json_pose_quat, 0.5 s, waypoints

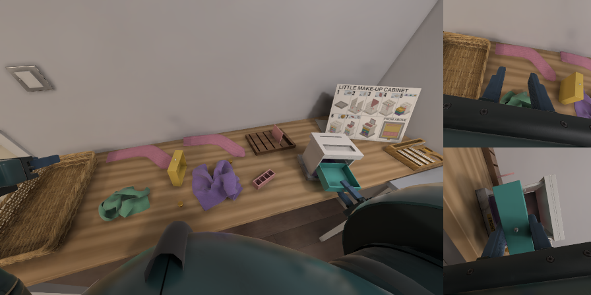R 288 -554 74, 100 -1 6, -6 2 100, 36. L 465 355 301, 83 -8 -55, -10 -100 0, 38. Base. Head -15 44. Camera 109 -21 587, 70 -19 -69, -26 -97 0
{"right": {"position": [0.288, -0.554, 0.074], "rotation": [0.522, 0.484, 0.486, 0.508], "gripper": 0.036}, "left": {"position": [0.465, 0.355, 0.301], "rotation": [0.024, 0.880, -0.042, 0.472], "gripper": 0.038}, "base": [0.000, 0.000, 0.000], "head": [-0.261, 0.768]}

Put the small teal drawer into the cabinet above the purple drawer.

{"right": {"position": [0.302, -0.558, 0.082], "rotation": [0.504, 0.503, 0.496, 0.497], "gripper": 0.001}, "head": [-0.259, 0.768]}
